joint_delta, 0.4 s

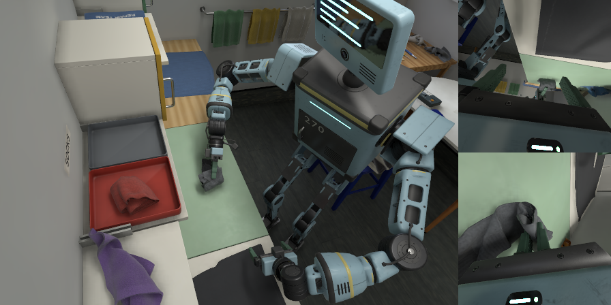R joints 37 65 -45 118 57 -33 77, 444 -237 59, 49 54 -69, 34 60 72, 10. L joints 87 34 -83 68 123 -76 -97, 502 134 79, -36 -66 -67, 88 -48 0, 110. Torso joints 442. Base. Camera 923 271 1012, -49 -45 -75, -75 66 10

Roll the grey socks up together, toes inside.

R498545416456679723348496 B500500500
